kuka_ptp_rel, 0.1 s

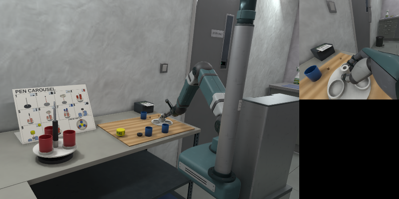R joints 20 52 92 -24 65, 763 -215 57, 72 32 -62, 40 -91 0, 20, tips 15 25 124, 21 61 125, 4 59 126. Torso joints 622. Camera -502 788 564, 80 -55 -24, -55 -83 7

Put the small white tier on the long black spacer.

PTP_REL {A1 0.01, A2 -0.22, A3 0.04, A4 0.18, A5 0.00}
GRIP(2.6)
SET_thumb({thumb_x 0.0, thumb_y 8.0, thumb_z -2.4})
SET_index({index_x -1.0, index_y -4.4, index_z -1.5})
SET_middle({middle_x 0.0, middle_y -1.4, middle_z -0.7})
